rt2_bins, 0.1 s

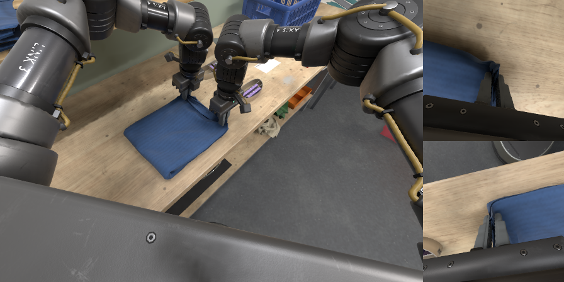R 518 52 200, -5 5 -100, -83 55 7, 7. L 618 221 201, 9 24 -97, 84 -55 -5, 9. Base. Head 12 57. Camera 120 14 685, 53 11 -84, 20 -98 0

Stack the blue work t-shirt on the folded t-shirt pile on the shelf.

0 125 130 136 127 125 131 245 126 129 135 126 125 130 243 128 128 128 128 128
